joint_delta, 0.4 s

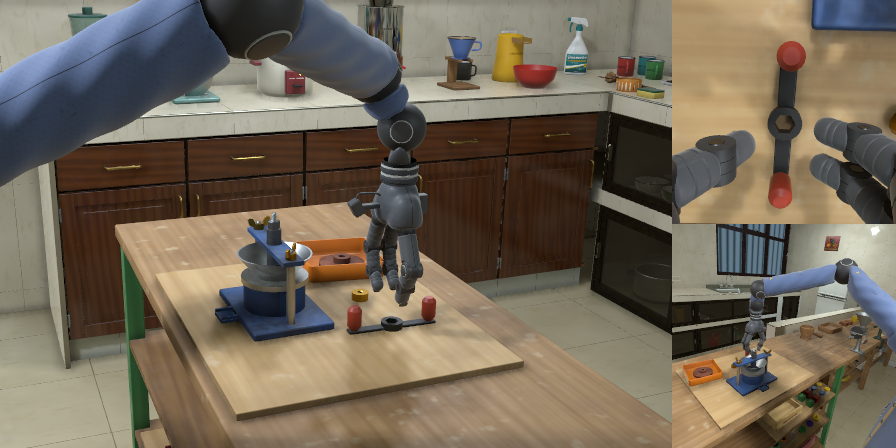R joints 123 24 -129 88 -66 31 65, 869 -182 88, -1 1 -100, 9 100 1, 42, tips 0 -33 176, 15 32 178, -15 32 178. Torso joints 549. Base. Camera 207 -1338 616, 41 86 -30, 90 -43 2

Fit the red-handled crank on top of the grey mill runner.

R497501501502502494505498t500502500i500498500m500497500 B500500500
